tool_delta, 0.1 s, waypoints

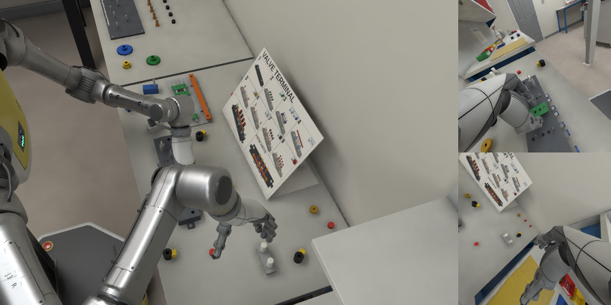R 39 852 399, -8 95 -30, 83 23 50, 104, tips 9 -10 133, 25 112 135, 6 113 135, -11 113 131. L -146 1174 770, -19 98 -10, -35 3 94, 12, tips 15 -30 134, 16 -69 135, 7 -47 71, -11 -45 64. Base. Camera 1221, 2 80 60, 100 -2 0

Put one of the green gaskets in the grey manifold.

R500500500t500500500i500500500m500500500r500500500 L500500500499499499502t500502500i500498500m500500500r500500500 B499501500
